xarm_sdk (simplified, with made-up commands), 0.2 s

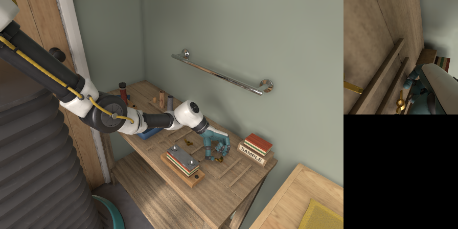R 459 -513 6, -40 -59 -71, 90 -40 -17, 30, tips 16 16 107, 16 78 108, 7 44 74, -10 40 66, -21 39 60. Base. Camera -67 -632 572, 68 44 -59, 57 -82 4
arm.set_servo_cartesian([459.5, -513.0, 5.7, -166.3, 43.3, 75.5])
arm.set_gripper_position(269)
arm.move_thumb(15.8, 15.6, 107.5)
arm.move_index(15.8, 78.1, 108.0)
arm.move_middle(6.6, 43.9, 73.9)
arm.move_ring(-10.3, 40.3, 65.7)
arm.move_little(-21.1, 38.7, 60.0)
base.move(0.0, 0.0, 0.0)

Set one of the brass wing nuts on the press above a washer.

arm.set_servo_cartesian([459.2, -513.0, 5.2, -166.2, 43.2, 75.6])
arm.set_gripper_position(216)
arm.move_thumb(16.8, 19.0, 106.5)
arm.move_index(16.9, 73.3, 108.0)
arm.move_middle(6.6, 44.1, 73.3)
arm.move_ring(-10.3, 40.2, 65.7)
arm.move_little(-21.0, 39.0, 59.4)
base.move(0.0, 0.1, 0.0)
